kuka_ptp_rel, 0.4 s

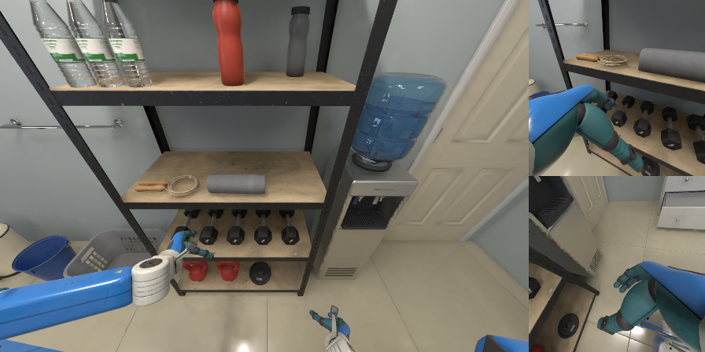R joints -30 18 -28 116 -25 -60 147, 348 -200 606, 65 37 -67, -1 -87 -50, 63, tips 15 8 125, 21 85 125, 4 86 125. L joints 26 75 -60 136 -1 -67 146, 487 215 823, 47 -48 -75, -72 -70 0, 96, tips 15 13 123, 21 -102 126, 4 -107 125. Torso joints 658. Base. Head 0 36. Camera 139 1 1360, 81 0 -59, 0 -100 0

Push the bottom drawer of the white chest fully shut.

R: PTP_REL {A1 0.02, A2 -0.02, A3 0.03, A4 0.01, A5 0.04, A6 -0.02, A7 -0.05}
R: GRIP(63.3)
L: PTP_REL {A1 0.14, A2 0.08, A3 -0.17, A4 0.00, A5 -0.01, A6 0.04, A7 0.12}
SET_torso({t1 -36.9})
